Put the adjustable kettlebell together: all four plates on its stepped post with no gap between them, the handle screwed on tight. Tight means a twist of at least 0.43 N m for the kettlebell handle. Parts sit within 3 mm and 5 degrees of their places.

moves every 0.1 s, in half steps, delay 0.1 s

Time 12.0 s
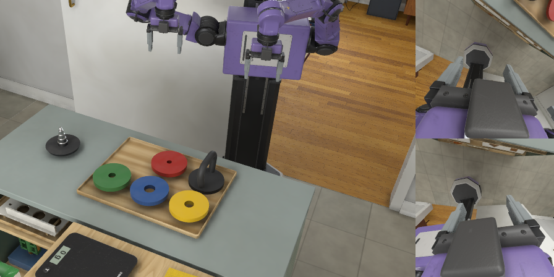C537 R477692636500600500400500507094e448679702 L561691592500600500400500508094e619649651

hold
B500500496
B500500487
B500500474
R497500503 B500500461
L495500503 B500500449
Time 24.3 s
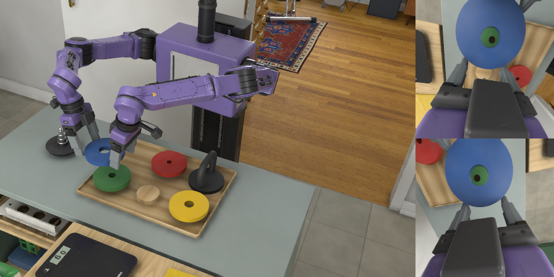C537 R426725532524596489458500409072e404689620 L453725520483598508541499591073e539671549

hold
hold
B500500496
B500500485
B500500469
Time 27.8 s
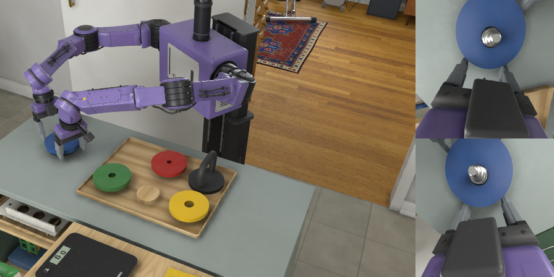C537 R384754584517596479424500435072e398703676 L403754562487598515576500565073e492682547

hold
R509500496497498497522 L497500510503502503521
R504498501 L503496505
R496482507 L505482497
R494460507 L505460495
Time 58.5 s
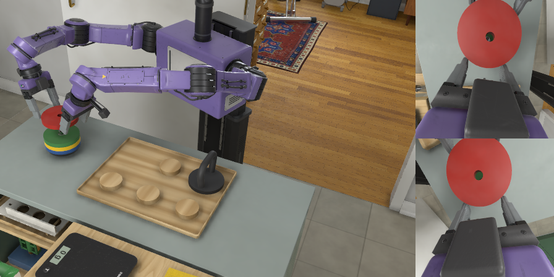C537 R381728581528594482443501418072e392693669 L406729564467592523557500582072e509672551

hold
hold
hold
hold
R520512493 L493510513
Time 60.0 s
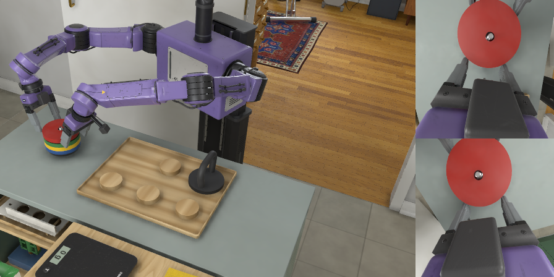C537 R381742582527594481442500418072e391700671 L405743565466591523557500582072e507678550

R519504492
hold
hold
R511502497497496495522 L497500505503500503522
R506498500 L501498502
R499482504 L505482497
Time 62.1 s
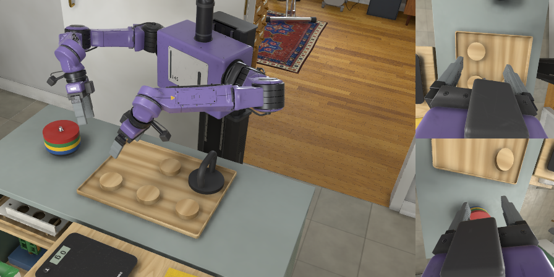C537 R421723564521592468497468405072e394696660 L456721529461590522552501586093e559672534

R619492455470456505500 L636494405501496498500
R621494455470456503497 L636494405
R623492456471454501500e526530447 L637494403501496498500
R627494457471454499496e529534445 L637494403
R628492459470454496500e533540445 L637494403501496498500
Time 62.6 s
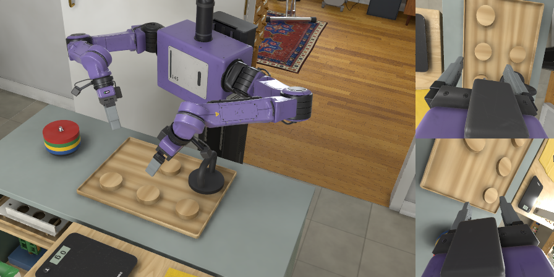C537 R446721554529586457528450418065e398700650 L485719509461589522549501587093e580680536

R630494461470454494496e540540440 L636494405
R629492463471454492500e544540441 L634492407499496498500
R625492466473456491500e548542444 L628494412499496498500
R605494471478462490500 L608496425
R580496479484472492500 L584498441
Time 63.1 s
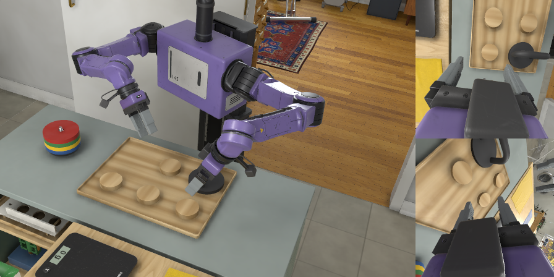C537 R473720545547575454550434444057e406708638 L512717489460589521547501588093e589686538

R547498487489482495500 L550500466
R522498495 L523500483
hold
hold
hold
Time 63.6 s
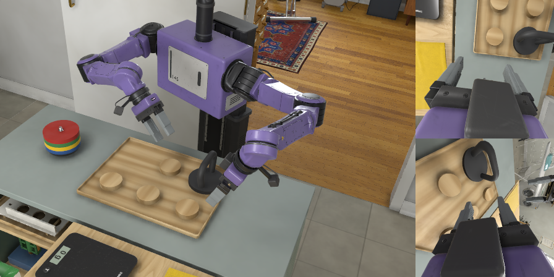C537 R484719542556570455555428456057e411712633 L524717481461590520546500589093e590686539

hold
B500500505
B500500518
L502498501500498500500 B500500537
L506500500 B500500553
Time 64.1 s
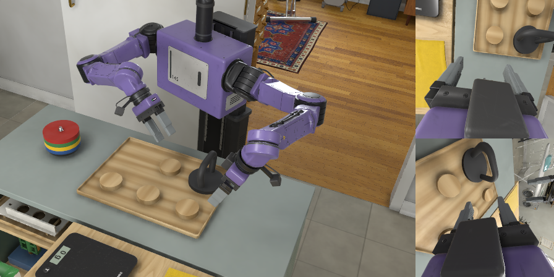C537 R486719542557570456555428458057e411712631 L526717481461590519545500589093e592686540

R506500500 L508500500 B500500562
R506500500 B500500563
B500500556
R498498501 B500500543
B500500524
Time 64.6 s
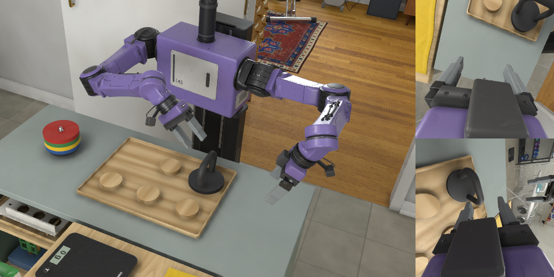C537 R511720537564570469563428470057e419712609 L563717486457590511525500597093e614686557

hold
R494500500 L494500498
hold
hold
hold
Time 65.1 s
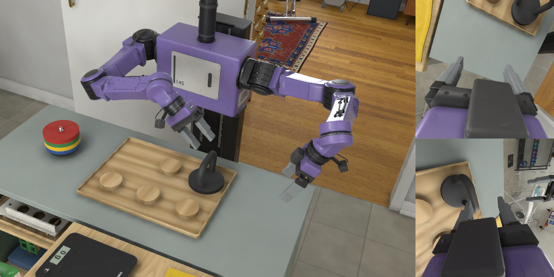C537 R515719537566570471564428472057e421712605 L569717488457590509520500598093e618686561

hold
R498528499
R498554499500502500500
R507578496e504546507
R519580490
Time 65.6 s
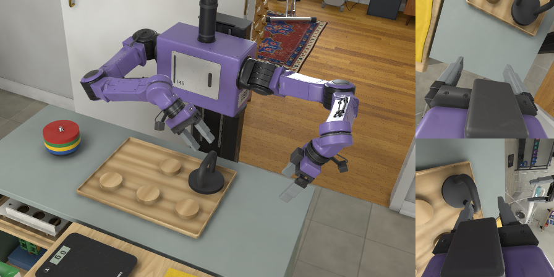C537 R515723537566570471564428472057e420713605 L569717488457590509520500598093e618686561

R530570487
R535554486500500500487
R527534491
R516518494
hold
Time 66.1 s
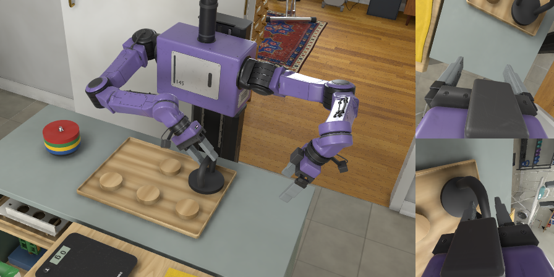C537 R520737534566570471564428472044e424720605 L569717488457590509520500598093e618686561

hold
hold
R500500500500500500460
R500500500500500500460
R500498500500500500479
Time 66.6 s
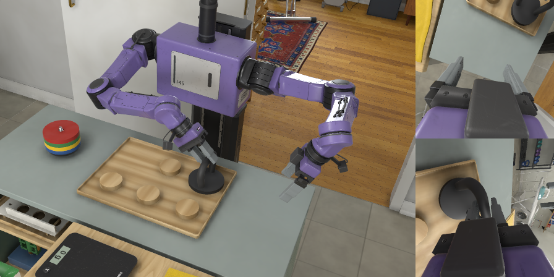C537 R521738534565570471564428472021e425721605 L569717488457590509520500598093e618686561

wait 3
R500486500
R500472500e501488496
R500450500e502480494
R499422502e503466490
R500398506e501454490
R493378511e499440489
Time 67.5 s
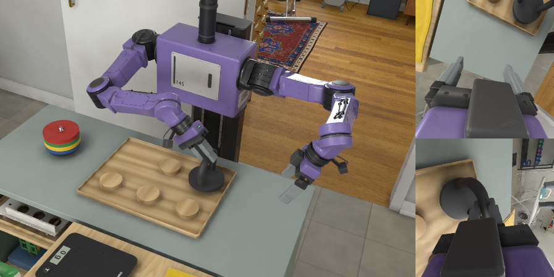C537 R521733533565571472564429471022e425718603 L569718487457590509520500598093e618686561

R476374512497502497500
R455380515497504497500
R422406523497508497500e443464529
R394432532497510497500e424482544
R372458539496512499500e412504560
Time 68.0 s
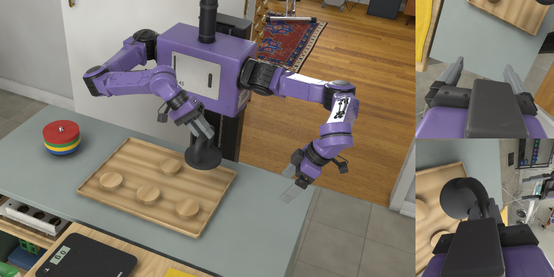C537 R515712535565571471564429470022e422706603 L570718487457590509520500598093e618686561

R361476542496514499500e404512576
R359486542498514499500
R359490542498514499500
R360490544499514498500e421518595
R358490544497514497500e428520601
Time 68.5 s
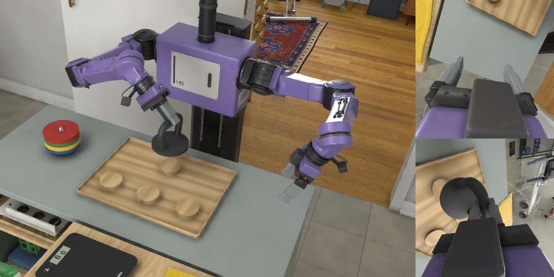C537 R487708543561571464561429464022e403707618 L569717487457590509520500598093e618686561

R358490544498514499500e436512603
R358490544498514499500e440492611
R358490544498514499500e448482613
R358490544498514499500e455474618
R358490544498514499500e463476617
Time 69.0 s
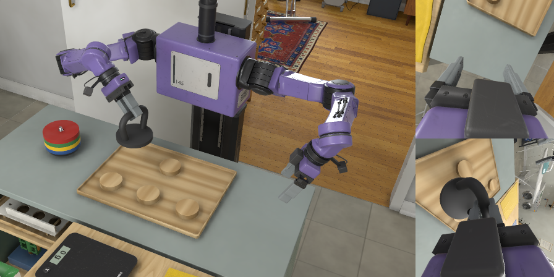C537 R458708552558570459557429458022e390708640 L569717488457590509520500598093e618686561

R358488544498514499500
R358488544498514499500
R358486544498514499500e488478594
R358488544496514499500
R358488546496514499500
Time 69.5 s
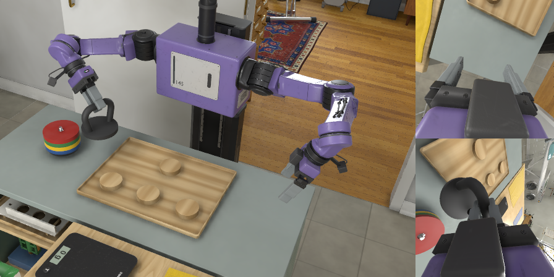C537 R429708560554570454553429453022e385704661 L569717488457590509520500598093e618686561

R358488546498516499500
R365490543498514499500
R392504534498512499500
R426520524
R463526515498506499500
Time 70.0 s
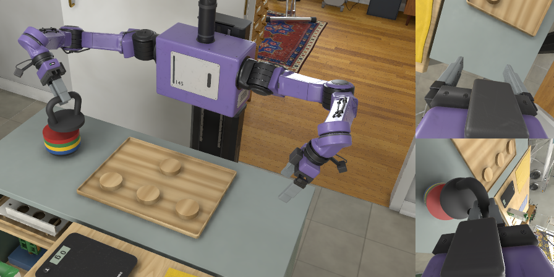C537 R400709569549570448548429449022e385702674 L569717488457590509520500598093e618686561

R485520511
R498506506
hold
hold
hold
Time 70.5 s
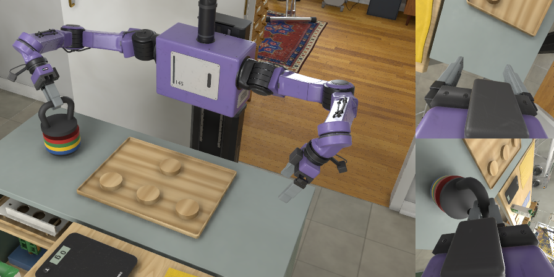C537 R395714570548570447547429448022e385702677 L569717488457590509520500598093e618686561

hold
hold
R504486507
R506484508
hold
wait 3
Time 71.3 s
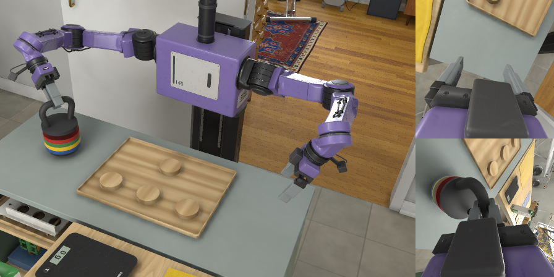C537 R395714570548570447546429448022e385702678 L569717488457590509520500598093e618686561

R502488507
R504490509
R504494509
R504498507
R503502505
R501502504
R501498504
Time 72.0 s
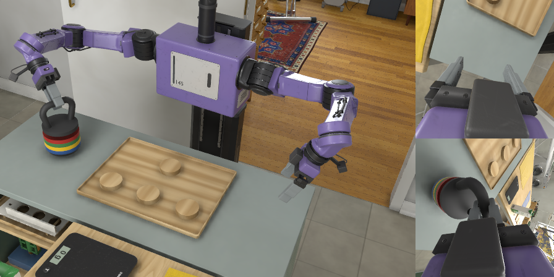C537 R396715571548570447546428448022e386702679 L569717488457590509520500598093e618686561

hold
R503488505498500499500
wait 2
R503492505
R501496504499500502500
R500498506510500511500
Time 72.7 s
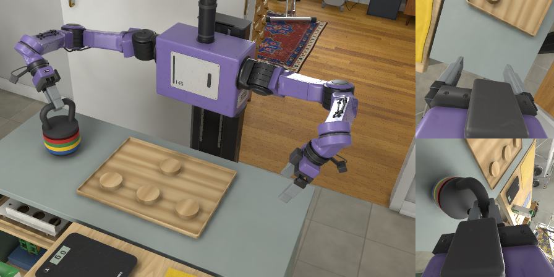C537 R396717571548570447546428448022e386703679 L569717488457590509520500598093e618686561

R500496506525500523500e497500458
R500498508543498540500
R497500510557498552500
R497502510563498558500
R497502510563500560500
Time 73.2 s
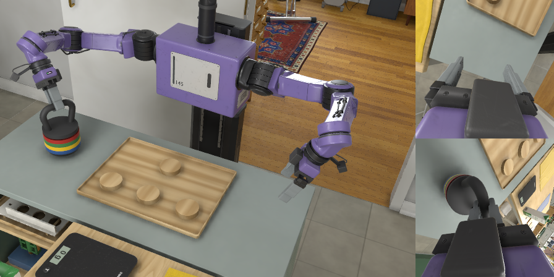C537 R395718572535586463557449436022e385701670 L569717488457590509520500598093e618687561

R498502508554498553500
R498502506542498544500
R499502504528498528500
hold
hold
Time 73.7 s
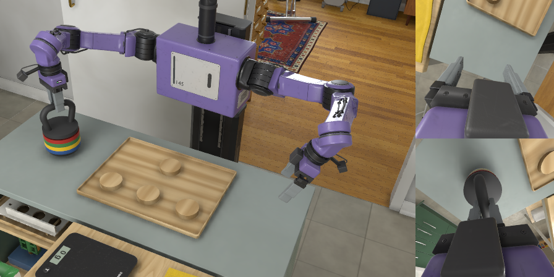C537 R394718573503600497567495426022e386692654 L569717488457590509520500598093e618687561

hold
R502502501503500503500
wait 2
R502502501503542503500e500498500
R502502501504586501500
R502502501504622501500
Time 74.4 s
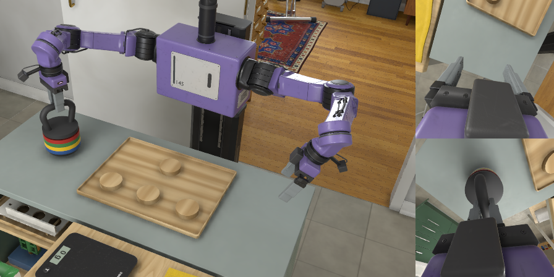C537 R394718573501600498563498423022e387692653 L569717488457590509520500598093e618687561

R502502501504632501500e503476503
R502502501502634499500
R501502502502632499500
R501502502502632499500
R501502502502632499500
